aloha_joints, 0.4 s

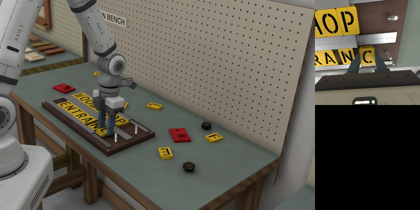R joints 42 21 132 0 32 0, 327 -237 43, -7 7 -100, -67 -74 0, 37. Torso joints 499. Base. Camera -721 -470 651, 90 6 -43, 9 -99 6
[0.730, 0.367, 2.310, 0.005, 0.561, 0.005, 0.33, 0.499, 0.000, 0.000, 0.000]

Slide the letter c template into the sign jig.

[0.730, 0.375, 2.308, 0.004, 0.555, 0.001, 0.26, 0.499, 0.000, 0.000, 0.000]
